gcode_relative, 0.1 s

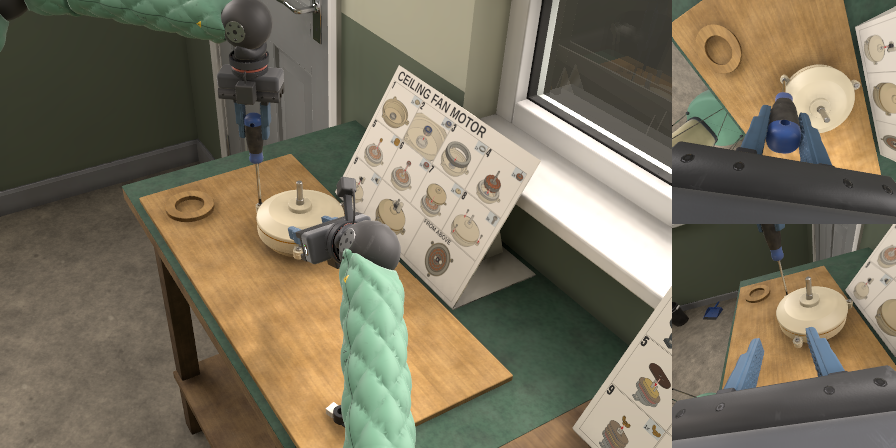R 735 -26 163, 2 91 -41, 100 -3 0, 52. L 750 219 224, 0 0 -100, 77 -63 0, 32. Base. Camera 259 -941 936, 40 70 -60, 87 -50 0

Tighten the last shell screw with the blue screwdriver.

T2 G91 G1 X-0.5 Y0.7 Z-0.1 A0.0 B0.0 C-11.4 S23.0
